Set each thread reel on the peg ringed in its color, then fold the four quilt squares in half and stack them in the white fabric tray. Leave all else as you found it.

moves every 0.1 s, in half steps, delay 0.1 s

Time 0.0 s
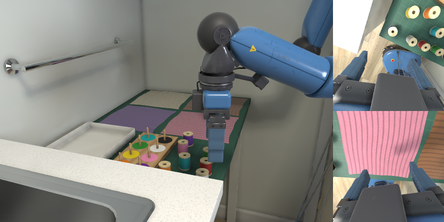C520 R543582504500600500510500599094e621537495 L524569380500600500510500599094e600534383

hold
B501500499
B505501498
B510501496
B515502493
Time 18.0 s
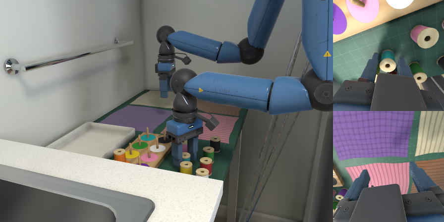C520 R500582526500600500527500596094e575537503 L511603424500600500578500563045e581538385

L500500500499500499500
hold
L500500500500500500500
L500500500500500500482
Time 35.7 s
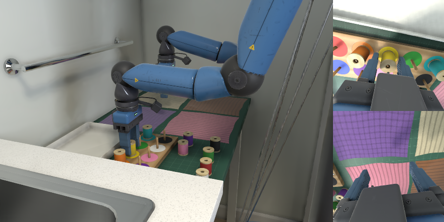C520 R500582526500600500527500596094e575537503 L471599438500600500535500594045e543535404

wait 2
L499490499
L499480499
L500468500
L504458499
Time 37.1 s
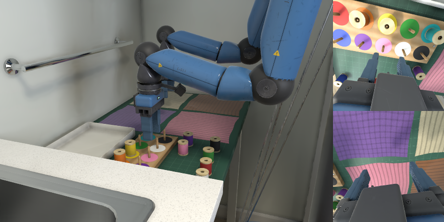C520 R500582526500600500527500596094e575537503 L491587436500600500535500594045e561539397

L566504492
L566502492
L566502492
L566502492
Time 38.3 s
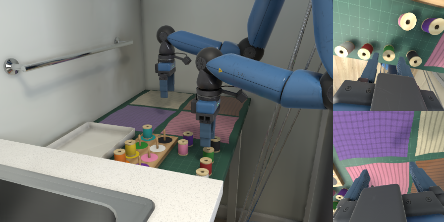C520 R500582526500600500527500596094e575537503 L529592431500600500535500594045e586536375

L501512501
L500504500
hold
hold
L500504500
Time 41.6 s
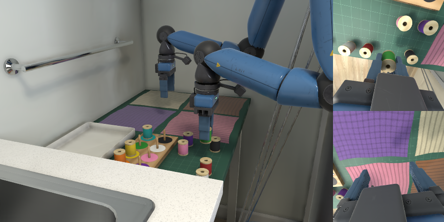C520 R500582526500600500527500596094e575537503 L525585433500600500535500594031e582538379

L438496527
L438500527
L438500524
L438498524
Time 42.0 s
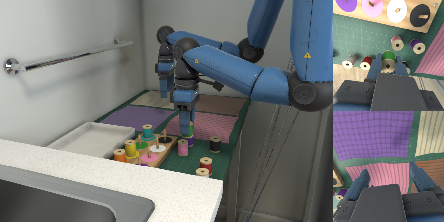C520 R500582526500600500527500596094e575537503 L511585439501600500535500594031e572539389

L439498525
L438498527
L436500525
L439500525
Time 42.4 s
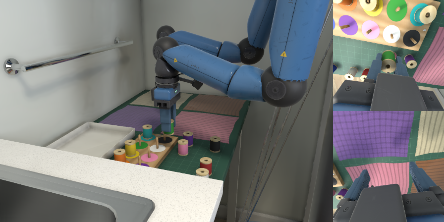C520 R500582526500600500527500596094e575537503 L497585444501600500535500594031e560539398

L439498525
L436498525
L439500525
L447502521
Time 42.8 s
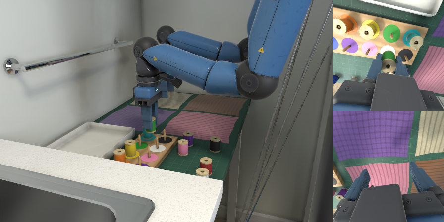C520 R500582526500600500527500596094e575537503 L483585450501600500535500594031e548536406

L457504518
L474510510
L490514504
L499510501
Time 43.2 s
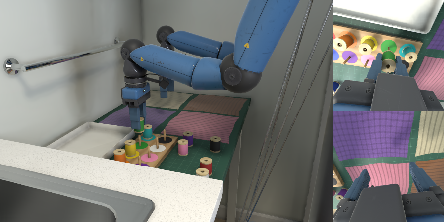C520 R500582526500600500527500596094e575537503 L477587453500600500535500594031e543535409

hold
L500500500
hold
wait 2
L500502500
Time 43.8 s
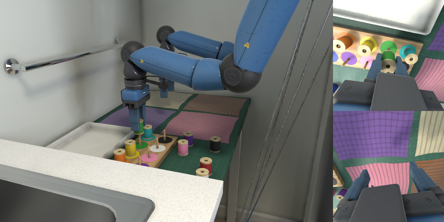C520 R500582526500600500527500596094e575537503 L476588453500600500535500594031e543535409

L501504499
L501506499
L500508500
L500510500
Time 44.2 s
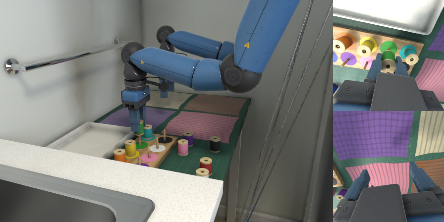C520 R500582526500600500527500596094e575537503 L477589452500600500535500594031e543535409

L500510500
L500510500
L501510501
L501510501
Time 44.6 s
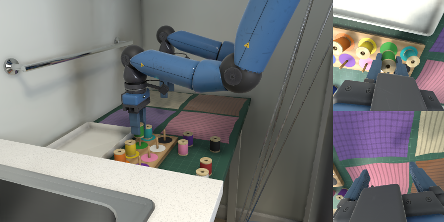C520 R500582526500600500527500596094e575537503 L476591453500600500535500594031e543535409

L501510499
L501510499
L500510500
L500510500
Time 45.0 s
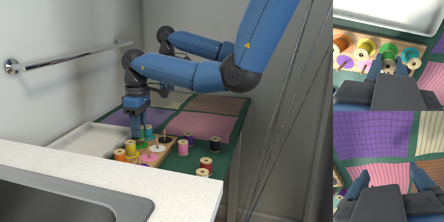C520 R500582526500600500527500596094e575537503 L477594453500600500535500594031e543535409

L500510500
L500510500
L500510500
L500510500
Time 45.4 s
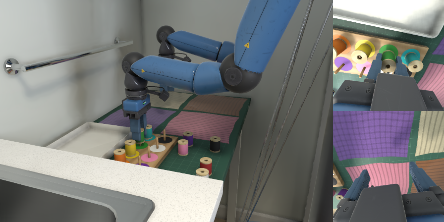C520 R500582526500600500527500596094e575537503 L477596453500600500535500594031e543535409

L500510500
L500508500
L500508500
L500508500
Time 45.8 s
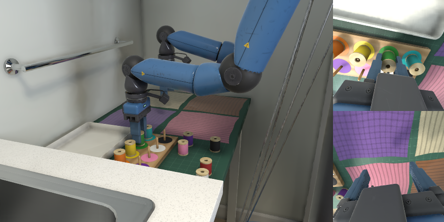C520 R500582526500600500527500596094e575537503 L477598453500600500535500594031e543535409

hold
L500502500
hold
hold
L501502499500500500514
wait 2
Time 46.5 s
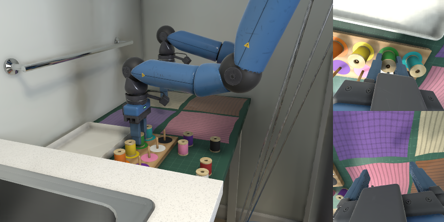C520 R500582526500600500527500596094e575537503 L476599453500600500535500594031e543535409

hold
hold
L500500500
hold
hold
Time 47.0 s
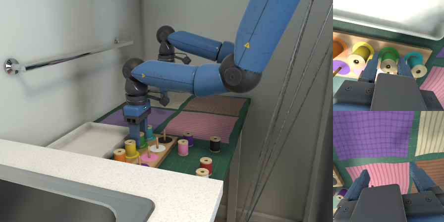C520 R500582526500600500527500596094e575537503 L477600453500600500535500594045e543535409

L500490500
L500478500
L500464500
L503454500
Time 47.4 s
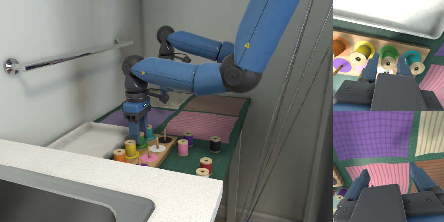C520 R500582526500600500527500596094e575537503 L476595453500600500535500594045e543535409

L512452492500504500500
L522458483500510500500
L538476471499516499500
L551494462499520499500
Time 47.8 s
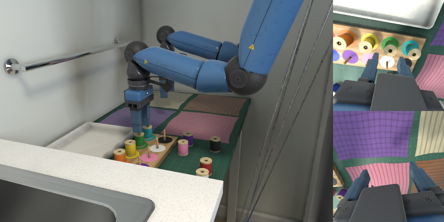C520 R500582526500600500527500596094e575537503 L481587449500600500542500591045e548536405

L556502457500522500500
L557502456500524500500
L557502456500524500500
L556502457500522500500
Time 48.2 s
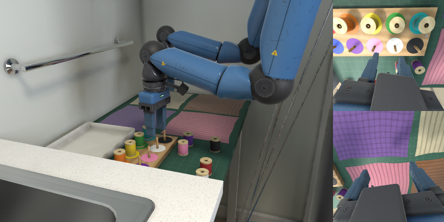C520 R500582526500600500527500596094e575537503 L494587439500600500558500582045e561539397

L554502459499522499500
L556504457499524499500
L556504457500524500500
L556502457500522500500
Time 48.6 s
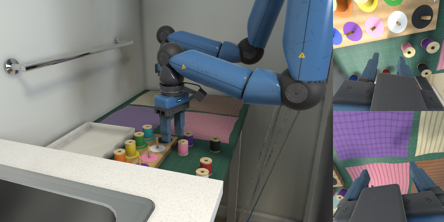C520 R500582526500600500527500596094e575537503 L506588430500600500571500570045e574539389

L556502457500522500500
L556502457499524499500
L556502457499524499500
L550504460500522500500
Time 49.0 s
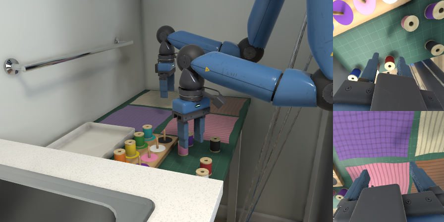C520 R500582526500600500527500596094e575537503 L519588421500600500583500556045e588537381

L540514469500516500500
L528522480499510501500
L515524489
L504522496
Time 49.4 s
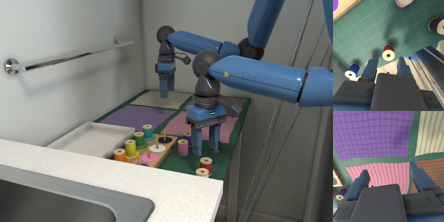C520 R500582526500600500527500596094e575537503 L526592416499600500587501549045e596534377

hold
L500502500
L500500500
hold
L500500500
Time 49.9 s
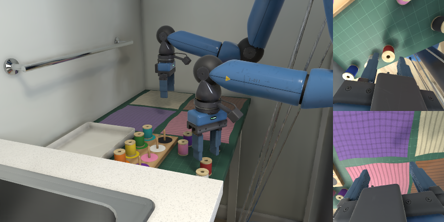C520 R500582526500600500527500596094e575537503 L525594416499600500587501549045e596534377

L500506500
L500512500
L500520500501500499500
L500526500
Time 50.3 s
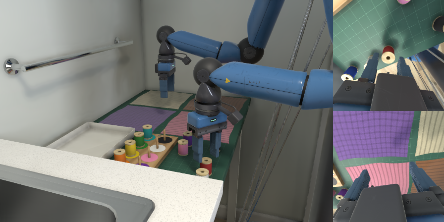C520 R500582526500600500527500596094e575537503 L525596416500600500587500549045e596534377

L500530500
L501528501
L501522501
L501514499
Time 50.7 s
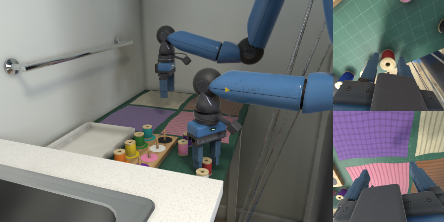C520 R500582526500600500527500596094e575537503 L526602416500600500587500549045e595534377

L500506500
hold
L500500500
hold
L501500499500500500482
hold
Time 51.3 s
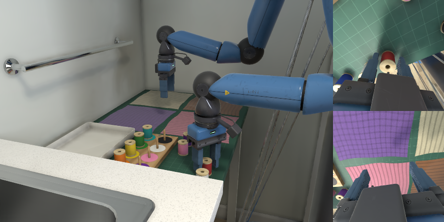C520 R500582526500600500527500596094e575537503 L526603416500600500587500549045e595534377

hold
hold
hold
hold
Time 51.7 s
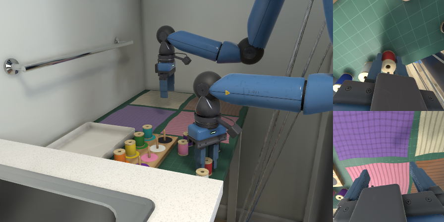C520 R500582526500600500527500596094e575537503 L526603416500600500587500549030e595534377

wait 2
L500490500
L500478500
L500466500
L500454500
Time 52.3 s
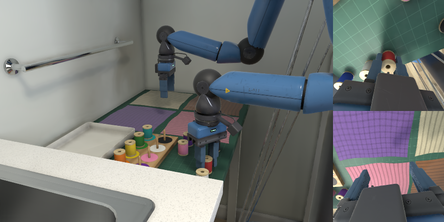C520 R500582526500600500527500596094e575537503 L526600416500600500587500549030e596534377

L497442500
L492438500
L473450497499496499500
L453466496499490499500
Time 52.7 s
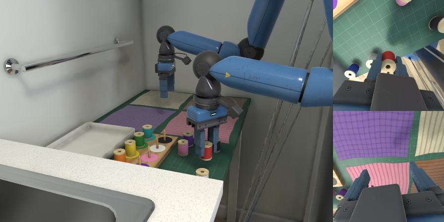C520 R500582526500600500527500596094e575537503 L524588415500600500587500549030e594535379

L439484496499488499500
L431496495500488500500
L430500494500486500500
L432500494500486500500
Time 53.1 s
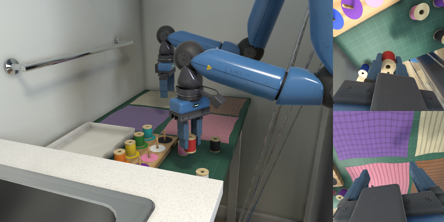C520 R500582526500600500527500596094e575537503 L510585414501600500582499557030e582538387

L432500494499488501500
L432498494499488501500
L432498494500486500500
L431500495500486500500
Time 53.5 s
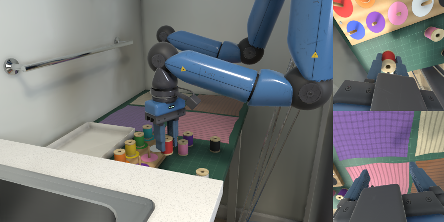C520 R500582526500600500527500596094e575537503 L495585413501600500576499565030e569540392

L430500494499488501500
L431500492500488503500
L432498494501486501500
L432498494500486500500
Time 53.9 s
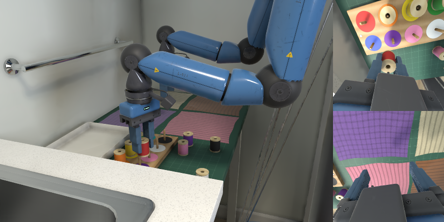C520 R500582526500600500527500596094e575537503 L480585411501600500569499572030e555539395

L431498495499488501500
L434500495499488501500
L444502494500488500500
L455506495500490500500
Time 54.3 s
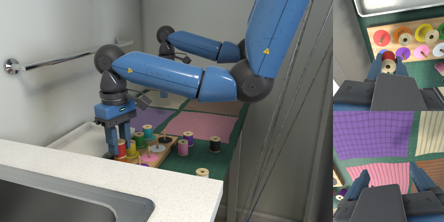C520 R500582526500600500527500596094e575537503 L465585410501600500561500579030e541535397

L473510497
L487514498
L497510500
L500502500
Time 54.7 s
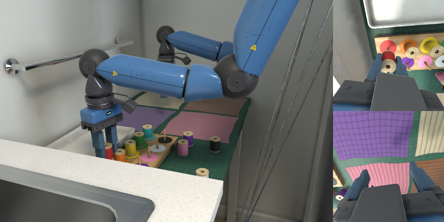C520 R500582526500600500527500596094e575537503 L459588409501600500559499581030e538534397

hold
hold
L500500500
L500502500501500501500
L501504499
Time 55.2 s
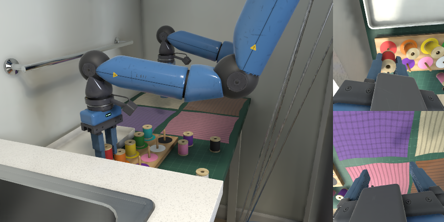C520 R500582526500600500527500596094e575537503 L459588410501600500559500581030e538534397

L501504499
L501506499500498503500
L500508500
L500510500500500500500
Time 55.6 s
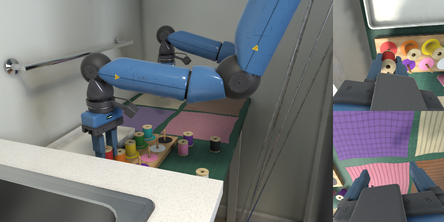C520 R500582526500600500527500596094e575537503 L460590409499600500558500581030e539535397

L500510500
L500510500
L500510500
L500510500
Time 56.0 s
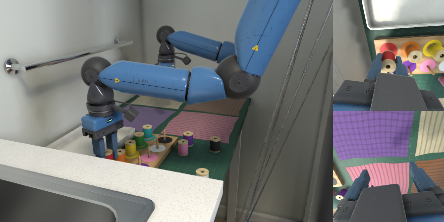C520 R500582526500600500527500596094e575537503 L459592409500600500558500581030e539535397

L500510500
L500510500
L500508500
L500508500
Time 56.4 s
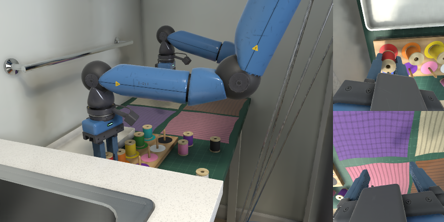C520 R500582526500600500527500596094e575537503 L459594409500600500558500581030e539535397

L500510500
L500510500
L500510500
L500510500
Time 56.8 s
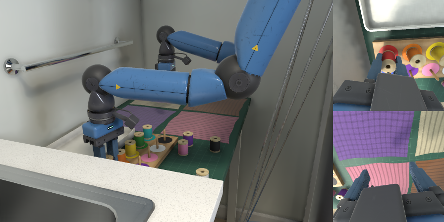C520 R500582526500600500527500596094e575537503 L459597409500600500558500581030e539535397

L500510500
L500508500
L500506500
L500506500
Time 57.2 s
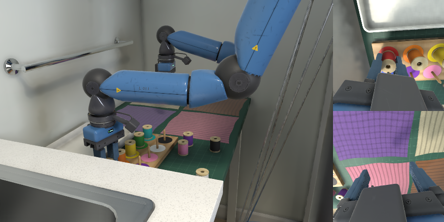C520 R500582526500600500527500596094e575537503 L459599409500600500558500581030e539535397

L500504500
L500502500
hold
hold
L500500500500500500515
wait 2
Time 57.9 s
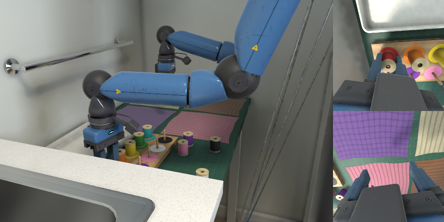C520 R500582526500600500527500596094e575537503 L459599409500600500558500581030e538535397

hold
hold
hold
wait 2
L501490499
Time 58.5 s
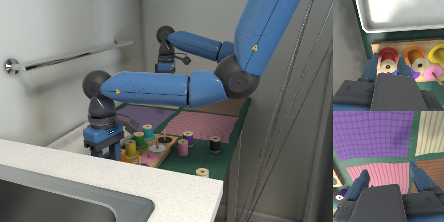C520 R500582526500600500527500596094e575537503 L459599409500600500558500581045e538535397

L501478499
L500466500
L503456500
L517452498
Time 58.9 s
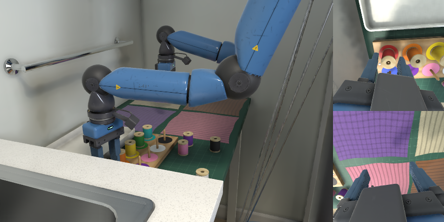C520 R500582526500600500527500596094e575537503 L459594409499600500558500581045e539535397

L534458496500498500500
L553476493500496500500
L566494492500494500500
L570502491499494499500
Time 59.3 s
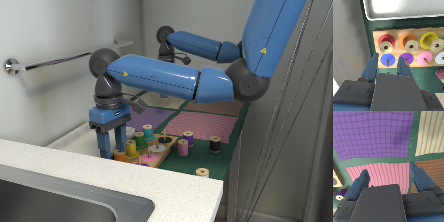C520 R500582526500600500527500596094e575537503 L468587408499600500557500582045e549538395

L568504492499494499500
L568502492501494499500
L568502492501494499500
L567502491
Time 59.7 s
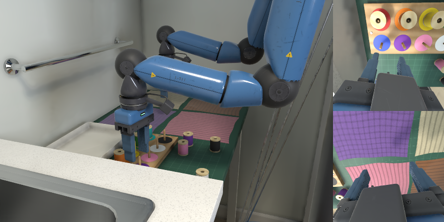C520 R500582526500600500527500596094e575537503 L484587406499600500553500585045e564540393

L569502489500496500500
L570502491500494500500
L568502492499494499500
L568502492499494499500
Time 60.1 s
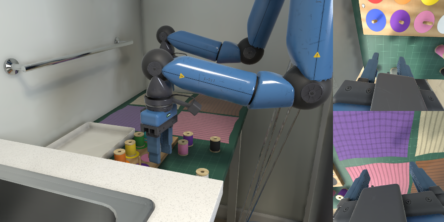C520 R500582526500600500527500596094e575537503 L499587404499600500549500587045e579539390

L568504492500494500500
L569504489500494500500
L567504491501496499500
L556512493500496497500
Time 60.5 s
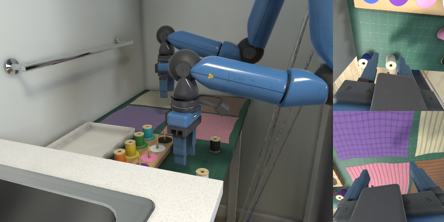C520 R500582526500600500527500596094e575537503 L514588402499600500545500589045e594536387

L538522495500496500500
L521524497500498500500
L507522499
L500514500
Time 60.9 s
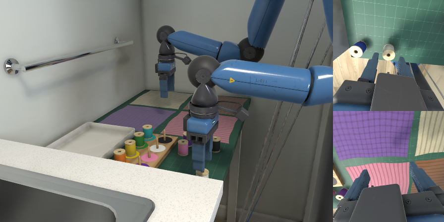C520 R500582526500600500527500596094e575537503 L521592402500600500544500590045e600534386

hold
hold
hold
L500504500
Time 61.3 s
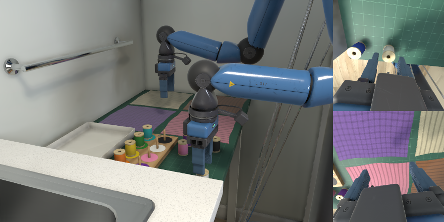C520 R500582526500600500527500596094e575537503 L521594402500600500544500590045e600534386

L500512500
L500520500
L501526501
L501528501
